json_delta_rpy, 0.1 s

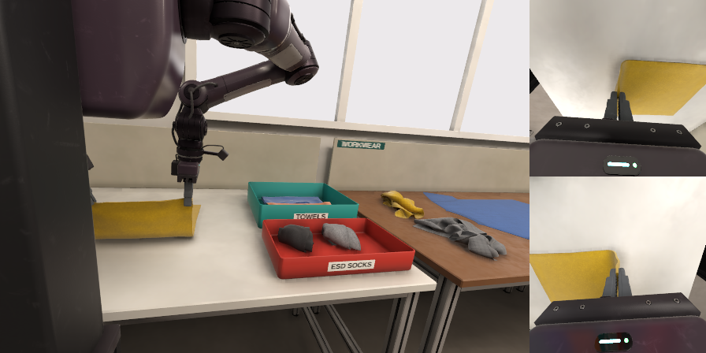R 322 -127 951, 6 5 -100, -100 2 -6, 3. L 327 122 950, 5 -34 -94, 100 -2 6, 3. Base. Camera -341 -193 1191, 95 -21 -23, -20 -98 7

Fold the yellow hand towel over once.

{"right": {"position": {"x": 10.2, "y": -0.2, "z": -1.2}, "rotation": {"roll": -0.1, "pitch": 2.3, "yaw": 0.0}, "grip": 0.00}, "left": {"position": {"x": 11.0, "y": -0.3, "z": -1.0}, "rotation": {"roll": 0.2, "pitch": 2.6, "yaw": 0.0}, "grip": 0.00}}
